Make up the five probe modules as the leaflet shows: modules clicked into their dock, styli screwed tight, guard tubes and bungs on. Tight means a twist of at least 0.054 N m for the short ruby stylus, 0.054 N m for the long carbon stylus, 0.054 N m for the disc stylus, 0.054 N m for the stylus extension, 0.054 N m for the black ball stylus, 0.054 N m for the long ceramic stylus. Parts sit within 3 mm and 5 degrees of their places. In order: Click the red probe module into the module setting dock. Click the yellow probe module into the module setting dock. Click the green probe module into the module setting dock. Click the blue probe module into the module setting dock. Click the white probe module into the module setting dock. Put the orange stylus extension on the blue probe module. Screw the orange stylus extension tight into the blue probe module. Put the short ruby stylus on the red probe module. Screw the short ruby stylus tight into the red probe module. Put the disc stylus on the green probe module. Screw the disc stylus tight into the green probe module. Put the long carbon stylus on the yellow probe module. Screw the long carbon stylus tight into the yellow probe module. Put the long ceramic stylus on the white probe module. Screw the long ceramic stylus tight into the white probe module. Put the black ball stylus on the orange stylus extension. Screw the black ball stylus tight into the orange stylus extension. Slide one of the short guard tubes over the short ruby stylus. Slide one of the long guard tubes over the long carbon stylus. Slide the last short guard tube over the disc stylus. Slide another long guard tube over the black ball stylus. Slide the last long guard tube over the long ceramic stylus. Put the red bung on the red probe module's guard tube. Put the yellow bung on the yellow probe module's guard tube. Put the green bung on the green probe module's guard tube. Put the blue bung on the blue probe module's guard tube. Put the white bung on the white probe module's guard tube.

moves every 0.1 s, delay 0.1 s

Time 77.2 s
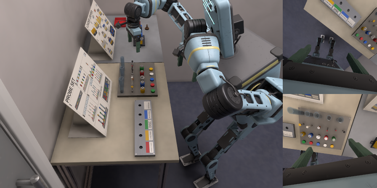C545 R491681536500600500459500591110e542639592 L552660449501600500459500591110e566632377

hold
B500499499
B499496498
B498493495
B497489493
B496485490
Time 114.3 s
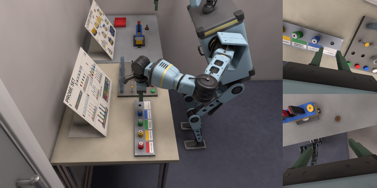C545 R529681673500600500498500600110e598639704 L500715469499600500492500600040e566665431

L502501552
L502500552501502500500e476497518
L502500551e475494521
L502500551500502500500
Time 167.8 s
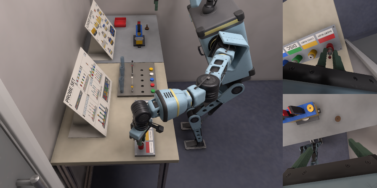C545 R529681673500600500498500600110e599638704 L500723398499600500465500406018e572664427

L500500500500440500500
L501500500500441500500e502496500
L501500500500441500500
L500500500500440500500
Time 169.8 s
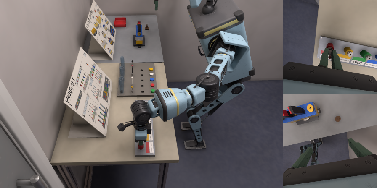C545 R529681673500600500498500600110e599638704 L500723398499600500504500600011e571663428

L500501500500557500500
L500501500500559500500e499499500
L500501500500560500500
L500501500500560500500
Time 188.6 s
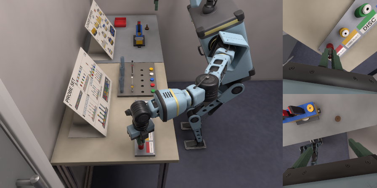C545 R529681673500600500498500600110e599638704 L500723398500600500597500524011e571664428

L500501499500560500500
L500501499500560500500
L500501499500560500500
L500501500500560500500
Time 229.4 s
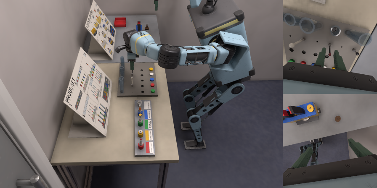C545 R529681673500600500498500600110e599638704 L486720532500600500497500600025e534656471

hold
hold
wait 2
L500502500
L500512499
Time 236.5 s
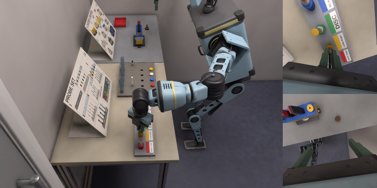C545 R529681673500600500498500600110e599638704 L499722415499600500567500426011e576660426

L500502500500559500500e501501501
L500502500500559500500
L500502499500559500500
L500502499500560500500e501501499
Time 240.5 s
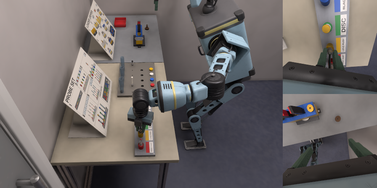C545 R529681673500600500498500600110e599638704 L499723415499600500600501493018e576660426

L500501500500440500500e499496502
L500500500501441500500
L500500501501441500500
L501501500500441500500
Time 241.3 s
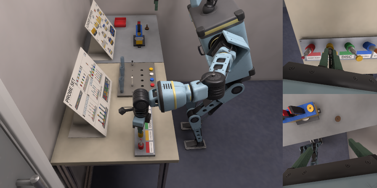C545 R529681673500600500498500600110e599638704 L499723415499600500522500598011e576659426

L500500500500504500500
L500500500500525500500
L500500500500547500500
L500500500500557500500
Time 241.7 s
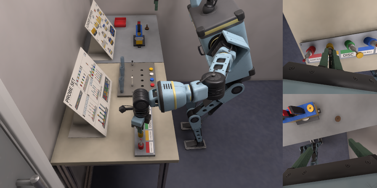C545 R529681673500600500498500600110e599638704 L499723415499600500554500584011e576660426

L500500500500559500500
L500500500500560500500
L500500500500560500500
L500500500500559500500
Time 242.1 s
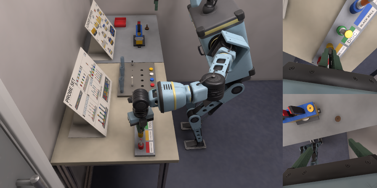C545 R529681673500600500498500600110e599638704 L499723415499600500599500511011e576661426

L500500500500559500500
L500500500500560500500e500499499
L500500500500560501500
L500500500500560501500
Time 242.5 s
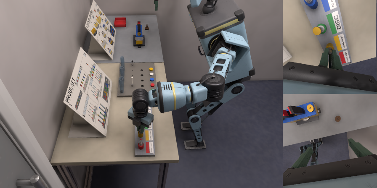C545 R529681673500600500498500600110e599638704 L499723415499600500572501430011e576661425

L500500500500559500500
L500500500500559500500e499499499
L500500500500560500500
L500500500500560500500
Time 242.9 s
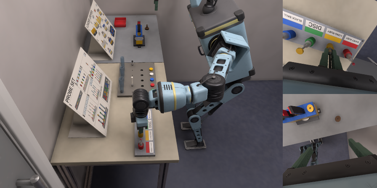C545 R529681673500600500498500600110e599638704 L499723415499600500492500400011e576662425

L500500500500559500500
L500500500500559500500e500498499
L500500500500560500500
L500500500500560500500
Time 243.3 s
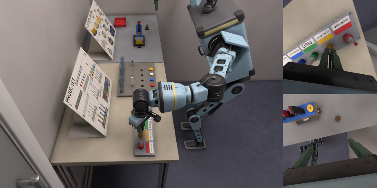C545 R529681673500600500498500600110e599638704 L499723415499600500418499443011e577662425

L500500500500559500500
L500500500500560500500
L500500500500560500500
L500500500500560500500e499498500
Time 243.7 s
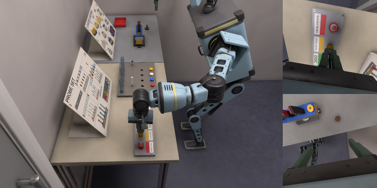C545 R529681673500600500498500600110e599638704 L499723415499600500404499527011e577663425

L500500500500559500500
L500500500499559500500
L500500500499556500500
L500500500500536499500
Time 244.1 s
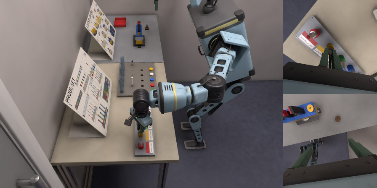C545 R529681673500600500498500600110e599638704 L499723415499600500458499591011e577663425

hold
L500500500500502500500
hold
L500500500500496500514
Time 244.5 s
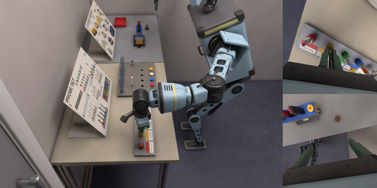C545 R529681673500600500498500600110e599638704 L499723415499600501469499595011e577663425

L500500500500475500508
L500500500500453500500e500496499
L500500500500443500500
L500499501500441500500
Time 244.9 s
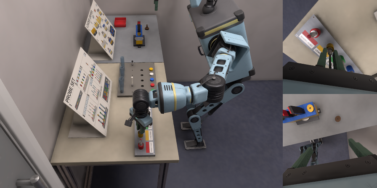C545 R529681673500600500498500600110e598639704 L499723415499600500422499563019e576662425

L500499500500440500500
L500500500500440500500
L500500500500441500500e500498500
L500501500500441500500
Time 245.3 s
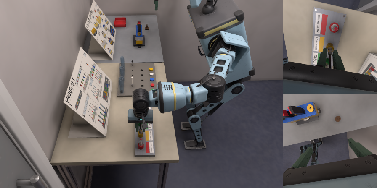C545 R529681673500600500498500600110e599638704 L499723415499600500402499480019e576662425

L500500500500440501500
L500500500500440501500
L501500500501440500500e500496499
L500501500501441500500
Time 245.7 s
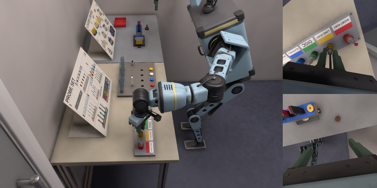C545 R529681673500600500498500600110e599638704 L500723415499600500453500412019e577662425

L499500500500440500500
L500500500500440500500
L500500500500441500500
L501500500500441500500e500498499
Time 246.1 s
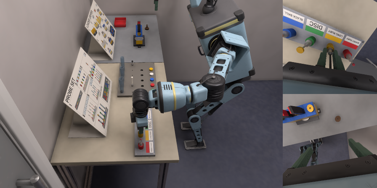C545 R529681673500600500498500600110e599638704 L499723415499600500538500408019e576662425

L500500500500440500500
L500499500500440500500
L500500500500441500500
L500500500500441500500e499497500
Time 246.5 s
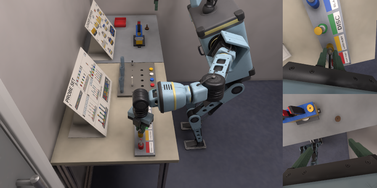C545 R529681673500600500498500600110e599638704 L499723415499600500596501471019e576662425

L500501500500440500500
L499500500500440500500
L500501500500441500500
Re500500499 L500499500500441500500e501497500
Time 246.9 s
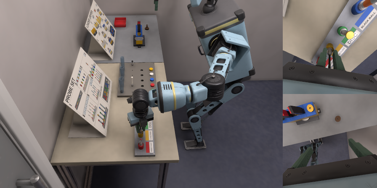C545 R529681673500600500498500600110e599638704 L499723415499600500583501556019e576661426

L500500500500440500500
L500500500500444500481
L500500500500465500500
hold
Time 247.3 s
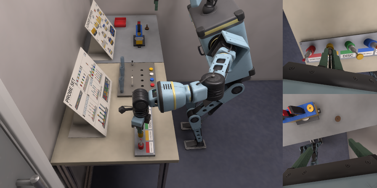C545 R529681673500600500498500600110e599638704 L499723415499600500524500597011e576660426

L500500500500498500500
L500500500500504500500
L500500500500525500500
L500500500500547500500e501499499
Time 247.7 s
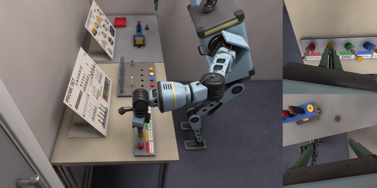C545 R529681673500600500498500600110e599638704 L499723415499600500537500593011e576661426

Re499503501 L500500500500557500500
L500500500500559500500
L500500500500559500500e500501499
L500500500500559500500
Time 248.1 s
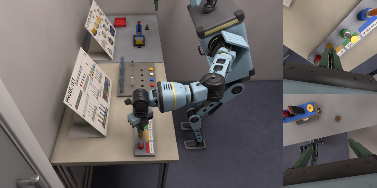C545 R529681673500600500498500600110e598638705 L499723415499600500594501533011e576661425

L500500500500560500500
L500500500500560500500
L500500500500559500500e500499500
L500500500500559500500
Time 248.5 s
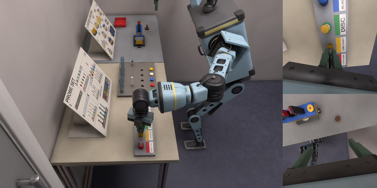C545 R529681673500600500498500600110e598638705 L499723415499600500586501448011e576661425

L500500500500560500500
L500500500499560500500
L500500500500560500500
L500500500500560500500e500499499
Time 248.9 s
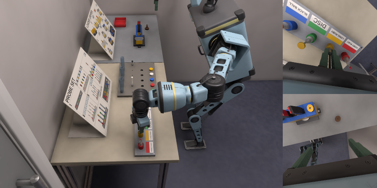C545 R529681673500600500498500600110e598638705 L499723415499600500514500401011e576662425

L500500500500560500500
L500500500500559500500
L500500500500559500500
L500500500500560500500e500498499
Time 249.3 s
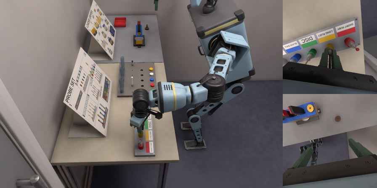C545 R529681673500600500498500600110e598638705 L499723415499600500433499426011e577663425

L500500500500560500500
L500500500500559500500
L500500500500559500500
L500500500500560500500
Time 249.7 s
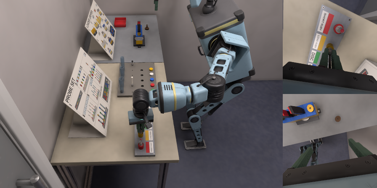C545 R529681673500600500498500600110e598639705 L499723415499600500400499505011e577663425

L500500500500560500500e500499500
L500500500500560500500
L500500500499560500500
L500500500499555500500
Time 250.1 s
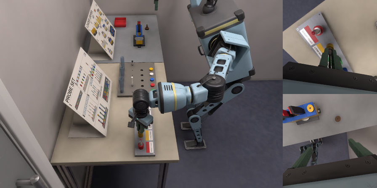C545 R529681673500600500498500600110e598638705 L499723415499600500441499581011e577663425

L500500500500535500500
hold
L500500500500502500500
hold
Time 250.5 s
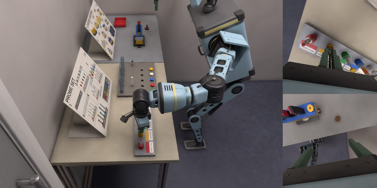C545 R529681673500600500498500600110e598638705 L499723415499600500469499595011e577663425

L500500500500496500515
L500500500500475500508
L500500500500453500500e499496500
L500500500500443500500
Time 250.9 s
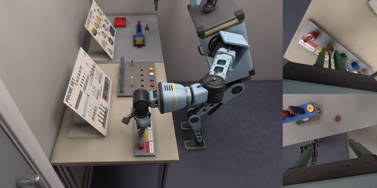C545 R529681673500600500498500600110e598638705 L499723415499600500438499578019e577663425

L500499500500441500500
L500500500500440500500
L500500500500440500500
L500500500500441500500e500497500
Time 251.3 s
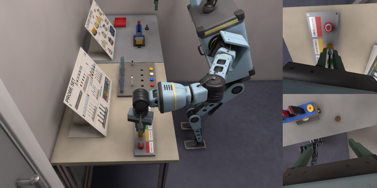C545 R529681673500600500498500600110e598638705 L499723415499600500400499502019e576663425

L500500500500441501500
L500500500500440501500
L501500500501440500500
L500500500501440500500e499497500
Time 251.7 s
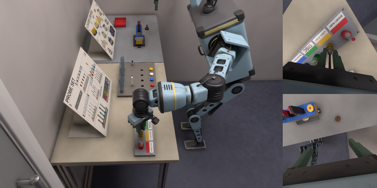C545 R529681673500600500498500600110e598638705 L499723415499600500435499424019e576662425

L500500500500441500500
L500500500500441500500
L500501500500440500500
L500500500500440500500
